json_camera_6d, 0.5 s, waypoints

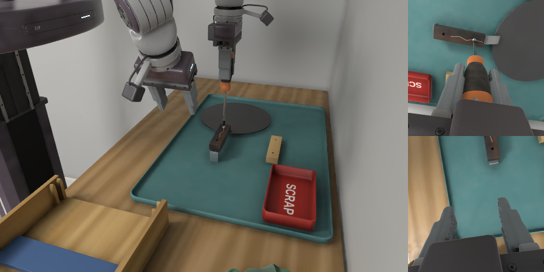R -53 -65 624, 14 54 83, 95 16 -26, 55. L 57 -162 785, 0 87 49, 29 -47 83, 30. Base. Camera 456, 0 -87 -49
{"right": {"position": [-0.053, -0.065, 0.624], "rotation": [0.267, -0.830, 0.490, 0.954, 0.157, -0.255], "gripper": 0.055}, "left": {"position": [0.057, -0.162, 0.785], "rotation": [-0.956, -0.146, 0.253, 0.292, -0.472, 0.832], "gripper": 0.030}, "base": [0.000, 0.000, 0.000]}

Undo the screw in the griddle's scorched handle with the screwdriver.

{"right": {"position": [-0.053, -0.065, 0.624], "rotation": [0.267, -0.830, 0.489, 0.954, 0.157, -0.255], "gripper": 0.055}, "left": {"position": [0.055, -0.154, 0.790], "rotation": [-0.993, 0.055, -0.100, -0.114, -0.490, 0.864], "gripper": 0.021}, "base": [0.000, 0.000, 0.000]}
